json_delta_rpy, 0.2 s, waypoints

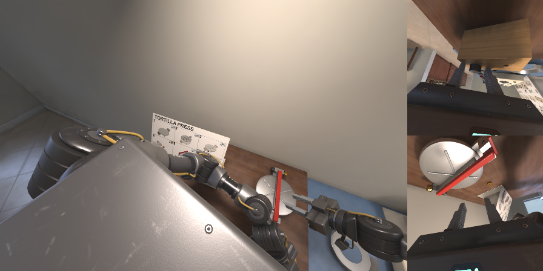R 423 -147 177, 15 69 -71, -98 22 0, 43. L 221 -241 88, -12 -70 -70, 99 -16 0, 44. Base. Camera 109 47 749, 49 38 -78, 62 -79 0

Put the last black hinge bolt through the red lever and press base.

{"right": {"position": {"x": 0.2, "y": -0.5, "z": 0.4}}, "left": {"position": {"x": 0.1, "y": 0.0, "z": -2.0}, "rotation": {"roll": 0.3, "pitch": -0.8, "yaw": -0.6}, "grip": 0.00}}
